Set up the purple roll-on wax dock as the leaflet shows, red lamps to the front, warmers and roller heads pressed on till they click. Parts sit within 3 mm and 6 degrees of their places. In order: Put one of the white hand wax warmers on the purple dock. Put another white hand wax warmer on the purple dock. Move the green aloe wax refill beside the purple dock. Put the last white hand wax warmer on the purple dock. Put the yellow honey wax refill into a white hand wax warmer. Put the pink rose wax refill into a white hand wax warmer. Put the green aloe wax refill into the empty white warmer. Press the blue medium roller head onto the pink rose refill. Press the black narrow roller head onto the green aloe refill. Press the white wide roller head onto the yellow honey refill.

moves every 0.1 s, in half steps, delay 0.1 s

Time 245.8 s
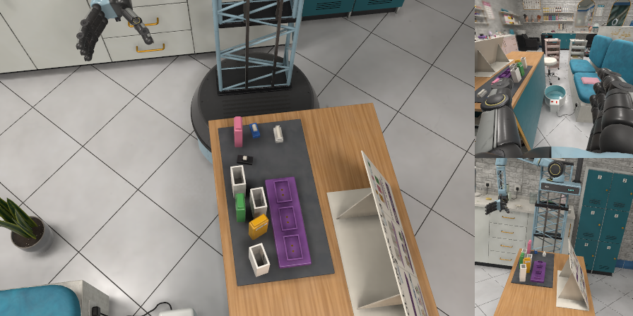C564 R413743465515514402401504485152t500408676i530590678m500590678r470590678e398618531

hold
R500486500t500503500i500497500m500497500r500497500
R500462500t500507500i500493500m500493500r500493500
R500446500t500510500i500490500m500490500r500490500
R502446500t500510499i500490499m500490499r500490499
R500462500t500509499i500490499m500490499r500490499
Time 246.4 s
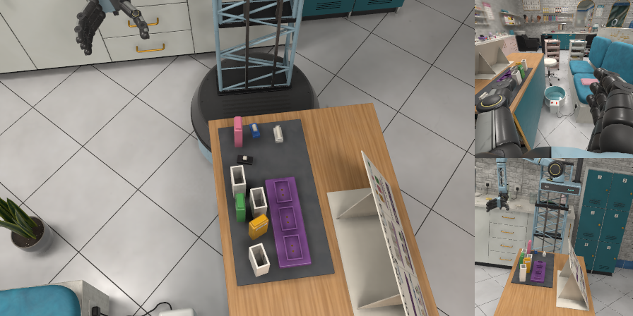C564 R413734465515514402401504485138t500418676i530579678m500579678r470579678e401609531

R500482500t500508500i500490500m500490500r500490500
Rt500507500i500490500m500490500r500490500
Rt500507500i500489500m500489500r500489500
Rt500507500i500489500m500489500r500489500
Rt500507499i500489500m500489500r500489500
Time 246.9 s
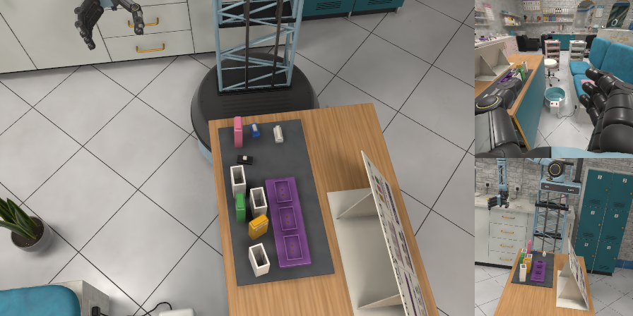C564 R413732465515514402401504485111t500429676i530563678m500563678r470563678e401607531

Rt500508499i500488500m500488500r500488500
Rt500509499i500488500m500488500r500488500
R502500498t500509500i500488500m500488500r500488500
R503500496500498500500t500510500i500489500m500489500r500489500
R505500495t500511500i500488500m500488500r500488500
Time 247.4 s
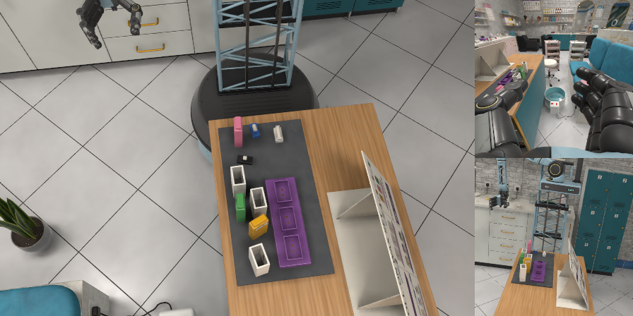C564 R413732465516514402401504485082t500440676i530546678m500546678r470546678e401607531

R505500495502498500500t500511500i500489500m500489500r500489500
R507500493502496500500t500510500i500495500m500495500r500495500
R507498493502496500500t500511500i500496500m500496500r500496500
R508500491502496500500t500511500e501494482
R510500492502496500500t500507500i500499500m500499500r500499500e502494480
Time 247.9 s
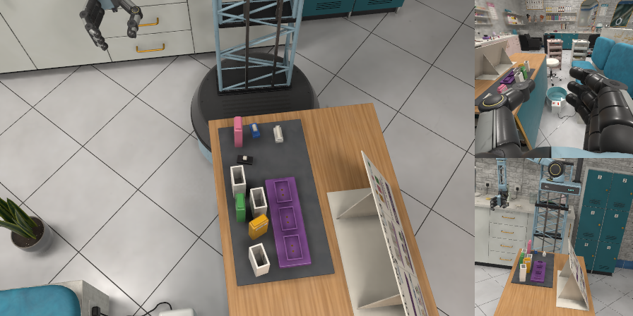C564 R415732463518515403402504482057t500455676i530536678m500536678r470536678e401606528

R512500490502494500500t500507499i500495499m500495499r500495499e500496476
R512500488502494498500t500501500i500499500m500499500r500499500
R512500488502494498500t500503500
R515500486502494500500t500505500i500498500m500498500r500498500
R515498484504492501500t500516497i500492499m500492499r500492499
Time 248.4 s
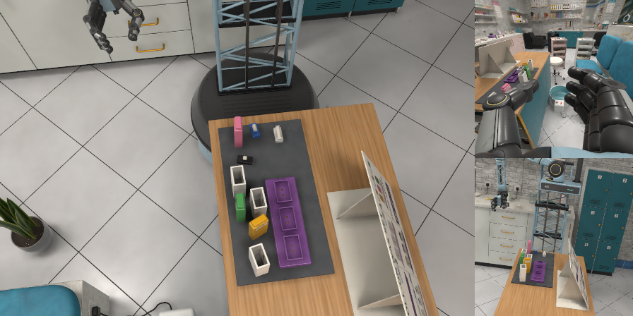C564 R418732460523517404403505477049t500461676i530534678m500534678r470534678e402605523

R517500485504492501500t500501500i500501500m500501500r500501500
R517502485504492501500t500498500e504494468
R519502485504490501500t500495502
R519500483504490499500
R521500484504490499500
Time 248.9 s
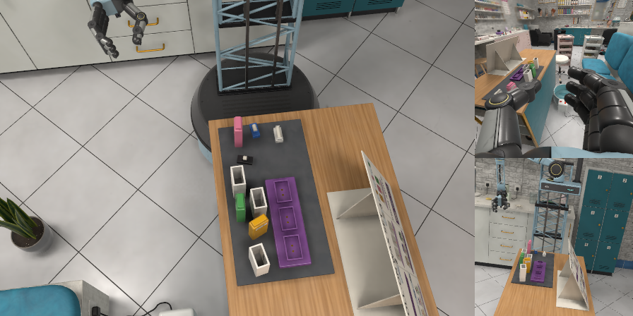C564 R422732456531520407405506470047t500464676i530534678m500534678r470534678e403603516

R523500484504490501500e506492465
R522500482504488501500e509488461
R524500480506488501500e509490459
R524500480506488501500e511488463
R526500482506488501500e511488461
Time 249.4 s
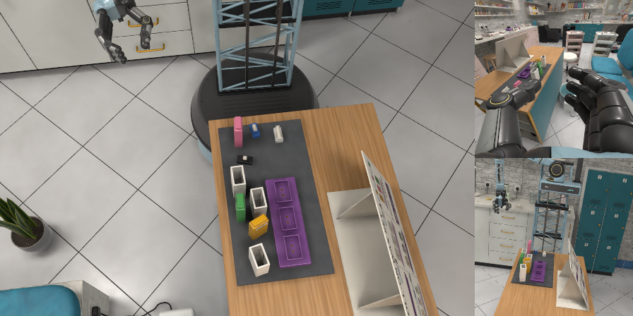C564 R428733452539524411408507461048t500464676i530534678m500534678r470534678e405601507

R528502483506488501500e511492461
R528500481506488501500e512490457
R530500481506486501500e514490458
R530500481506486501500e514492456
R530502481506486501500e516488456
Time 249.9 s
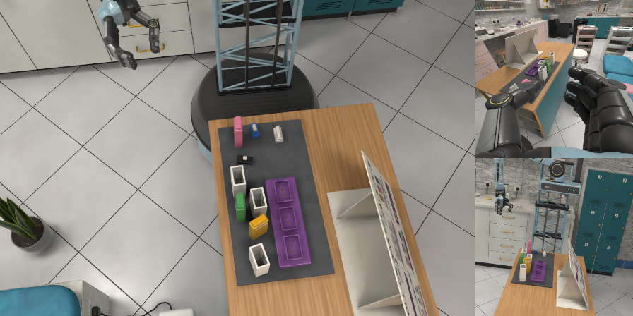C564 R436733447549528417413508452048t500464676i530534678m500534678r470534678e408598497

R532500481506486503500e518486455
R534500482508484503500
R534500482508484501500
R534500482508484501500e523488453
R536500482506484503500e526486448
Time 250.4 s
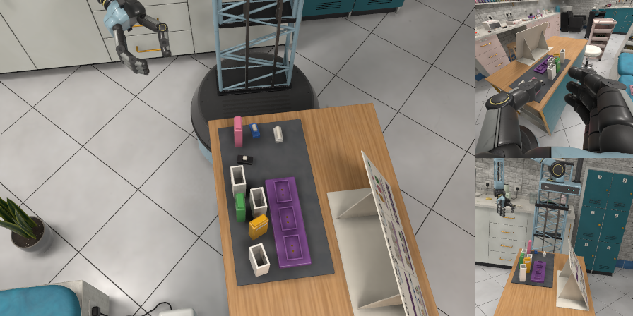C564 R444733443558534426420510441048t500464676i530534678m500534678r470534678e413595486

R536500482508484503500
R537500484508484503500
R535500484508482503500e529486452
R537500484508482503500e532486449
R537500484508482503500e534486447
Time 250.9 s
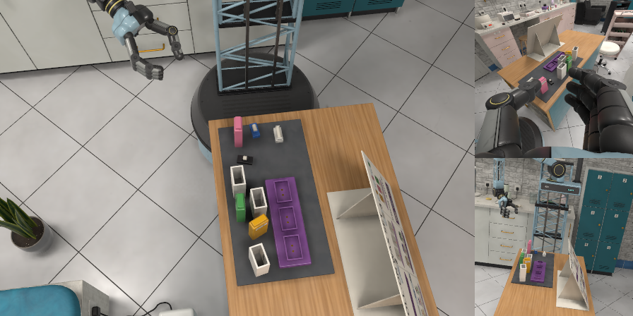C564 R453734439567540438429512431048t500464676i530534678m500534678r470534678e420592474

R539498487507482505500e538484450
R539498489507482505500e539484452
R539500487507482505500e539484454
R539500487507482505500e539486454
R539498489507480505500e543484453
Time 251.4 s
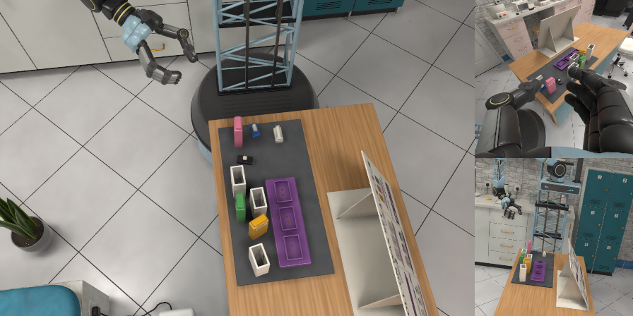C564 R463734436574546451439514422048t500464676i530534678m500534678r470534678e429588462

R541498489507480505500e547482454
R541498489507480507500e549482456
R540498491507482507500e549482456
R538498493507480507500e551482456
R538500495509480508500e552484459
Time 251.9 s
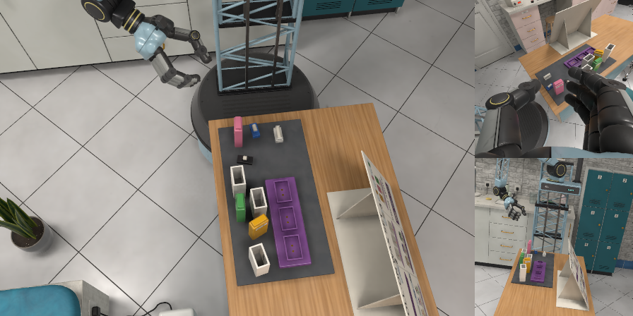C564 R473734434578553467452515413048t500464676i530534678m500534678r470534678e441583451

R535500496508480510500e556482461
R532502502508480512500e555482463
R525506507508480514500e557482464
R516510513509480516500e557482466
R504514521511478520500e561482468
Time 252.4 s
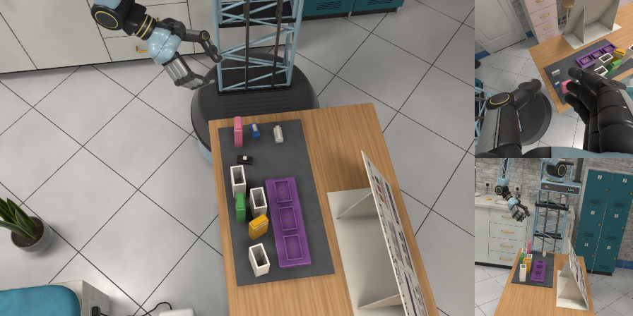C564 R480735435576563484466518408048t500464676i530534678m500534678r470534678e455579442

R491516529512478525500e560478472
R474520540513478531500e562478475
R450520550515478539500e565476477
R424520561516476546500e567476480
R400514567515474552500e566476482
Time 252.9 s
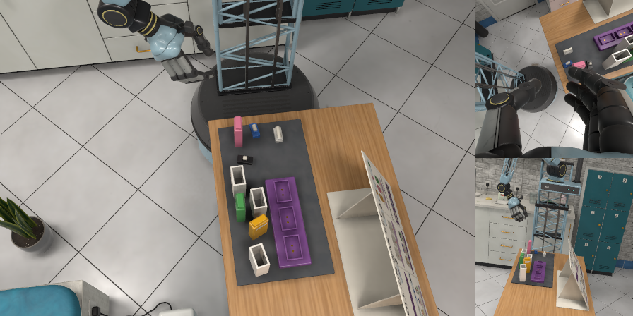C564 R471740447557582505478521405048t500464676i530534678m500534678r470534678e469574436

R384506570514474555500e564478485
R372492564514476557500e566476486
R370480556514478557500
R377470539512482555500
R393464517509488552500
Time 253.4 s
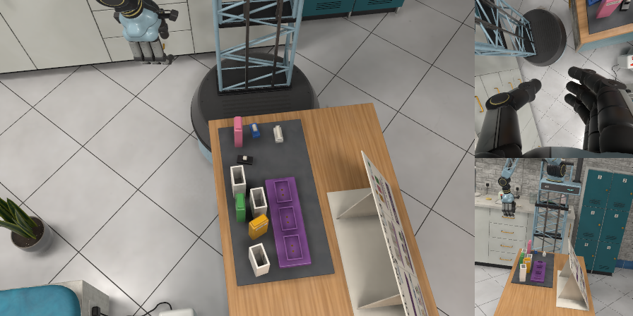C564 R439738462513597521486523404048t500464676i530534678m500534678r470534678e482568434

R417464497506494548500
R443468477500500543500
R465474459497504538500e581500478
R483480446492510533500e581504478
R499486439488514530500
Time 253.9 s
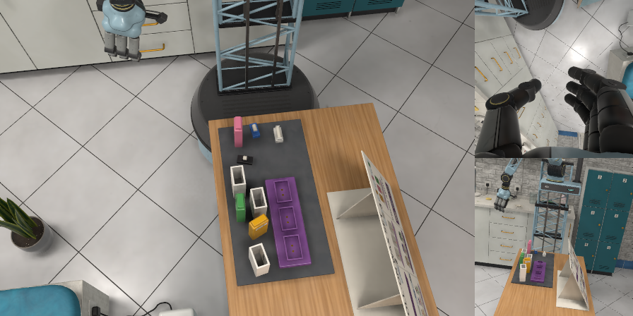C564 R425731455480596520478516404048t500464676i530534678m500534678r470534678e500566431

R512490433485518526500
R523494431484520521500
R531496428482522519500e574506487
R539496430480524519500e573504491
R543496433479524516500e570502496
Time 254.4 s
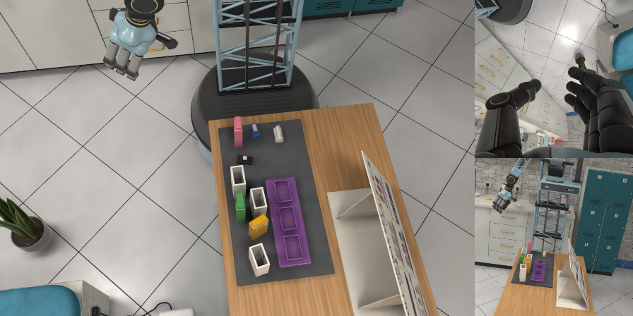C564 R430729438465593512459497409048t500464676i530534678m500534678r470534678e518568428

R546496435477522514500e565502500
R546496437477522514500e565502502
R550496440477522514500
R553496445477524512500
R552494448478524510500
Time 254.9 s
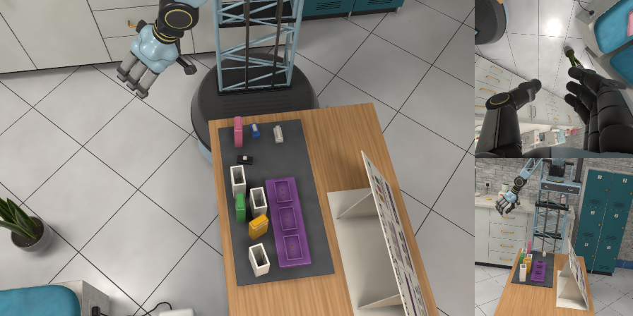C564 R442728423456590503443474422048t500464676i530534678m500534678r470534678e535569428

R554492449478522510500
R558492452476522510500
R557492457476522510500e555496520
R556492461476522508500
R560492462476522508500
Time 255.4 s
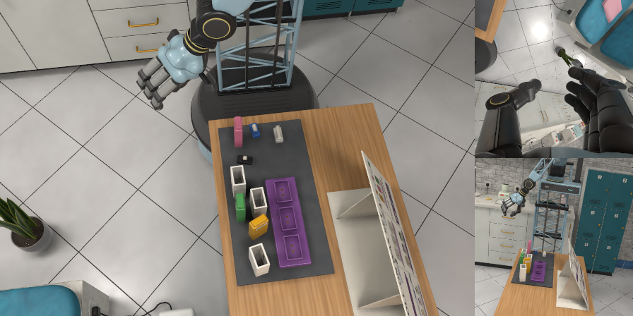C564 R455726411448585495432455442048t500464676i530534678m500534678r470534678e552570431

R563490467476524508500e563502522
R560490472477524506500e569506523
R562490475475522506500e569506525
R563492477475520504500e564506528
R562492481475522504500e566508530
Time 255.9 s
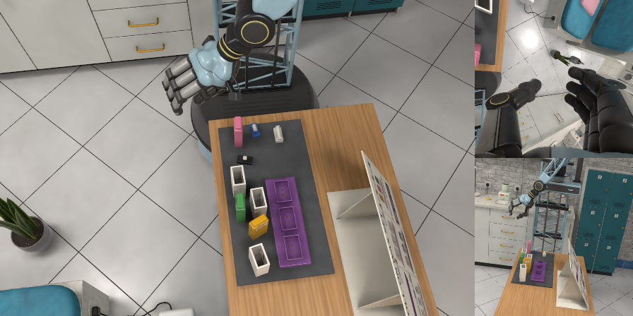C564 R471724404442581488425442467048t500464676i530534678m500534678r470534678e567570437

R564492485477522504500e563508532
R563492489477522504500
R561494491477522502500
R560494495477522502500e555506534
R559494499477520502500e558508537
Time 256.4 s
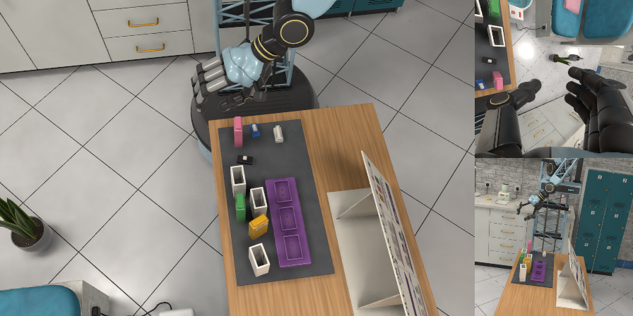C564 R486722401438576484423436495048t500464676i530534678m500534678r470534678e581571446

R562494503477520502500e560510541
R560494505478520500500
R558494506478520500500
R555494508478518500500e545504541
R557494510480518498500e545504543
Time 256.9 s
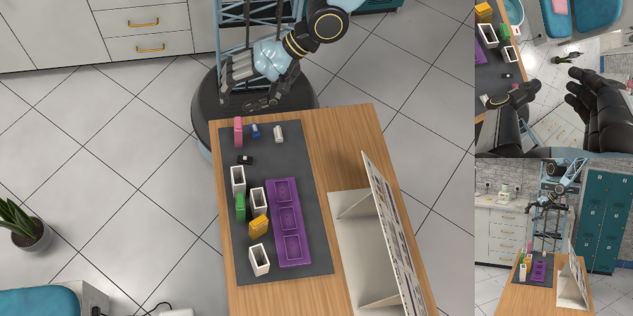C564 R501720402434572480425437521048t500464676i530534678m500534678r470534678e594572456

R557494512480518498500e543504544
R555494510480518498500e537502543
R555492510480516498500
R555492510482514499500
R553490510482512499500
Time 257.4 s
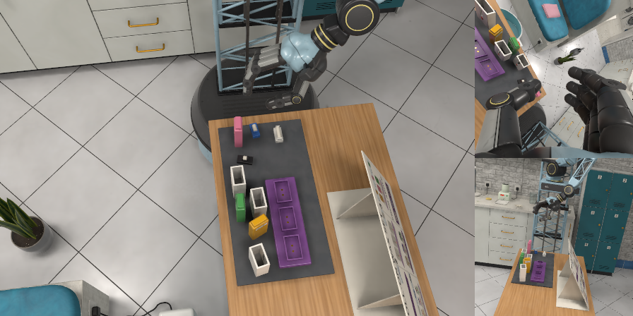C564 R515718405432570478429444543048t500464676i530534678m500534678r470534678e604572467

R551490509482512497500e532500547
R552490507482510497500
R552488507484508497500
R552488507484508497500
R550486507484506497500
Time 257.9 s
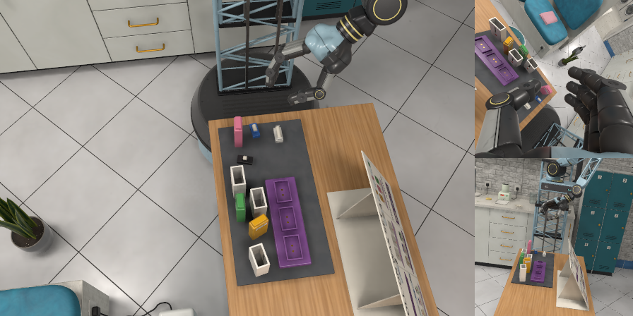C564 R528715407431568473432453556048t500464676i530534678m500534678r470534678e610572479

R548488507486506497500e520498546
R550486507487504496500e518498546
R548486505487504496500
R546484506487504496500
R546486506487504496500
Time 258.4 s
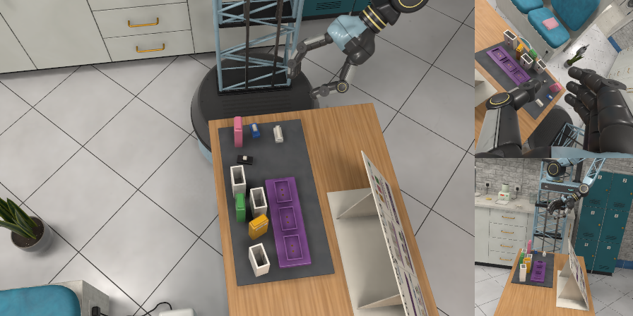C564 R541712408433566468433463564048t500464676i530534678m500534678r470534678e614570490

R546486506489504496500
R543488508489504496500e513500543
R541488508489502496500e513500543
R541488509489502496500e511500543
R541486509491502496500e507496538
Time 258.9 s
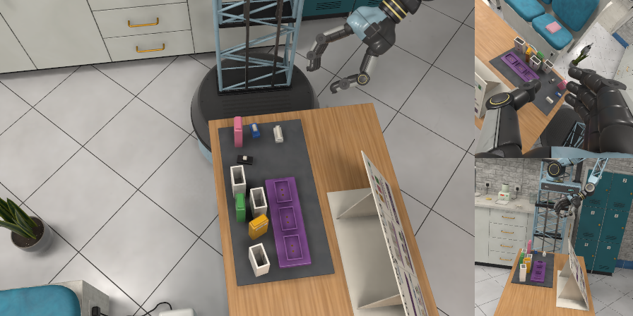C564 R552708410434565463434473570048t500464676i530534678m500534678r470534678e617569501

R537488509491502496500e506496536
R537488509491502496500e506496536
R537490511491502494500
R534490512491502494500
R532490512491502494500
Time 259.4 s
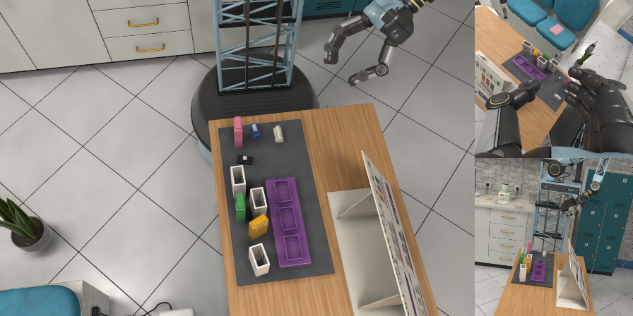C564 R561706412436565459434481573048t500464676i530534678m500534678r470534678e618568510

R530490512492502497500
R530490512492502497500
R526492511492502497500
R526492511495502495500
R525492511495502495500e502500525
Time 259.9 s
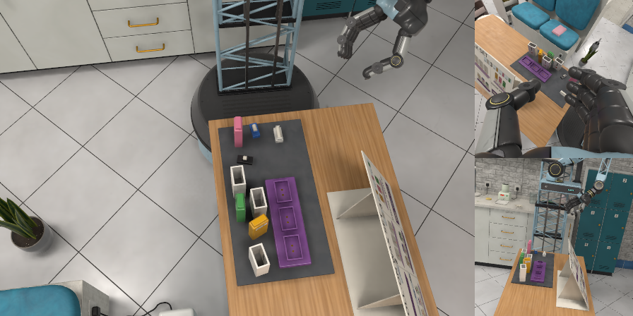C564 R569703415438564456435489575048t500464676i530534678m500534678r470534678e617567516

R523494510494502497500e503502527
R522494512494502497500e504502525
R522494512494502497500
R519494509494502497500
R517496509496502497500
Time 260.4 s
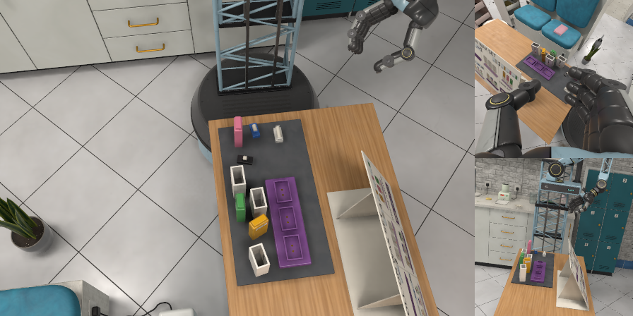C564 R574702418439564454436494577048t500464676i530534678m500534678r470534678e618567522

R517494507496500497500
R515494507496500497500
R511496508496500497500
R511498508
R509498506498502498500
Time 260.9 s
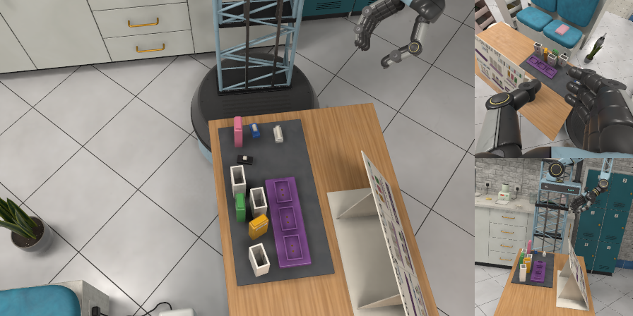C564 R578701420440564452436498577048t500464676i530534678m500534678r470534678e617566525

R509496506498502498500
R507496505
R506498503498500500500
R504498503
hold
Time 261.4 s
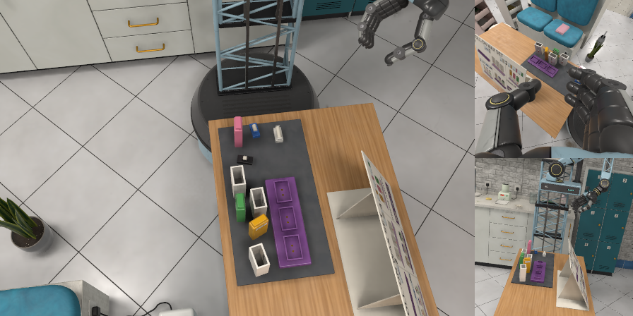C564 R580700421440564452437500577048t500464676i530534678m500534678r470534678e617566527

hold
R500500500500500498500
hold
hold
hold
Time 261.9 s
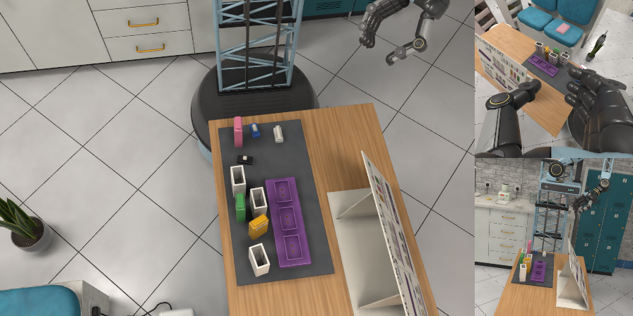C564 R580700421441565452437500577048t500464676i530534678m500534678r470534678e617565527

R485508481502494498500e496496479
R468520462505486495500e489488449
R450536438508478491500e492496430
R442546426510474490500
R437554423512472488500
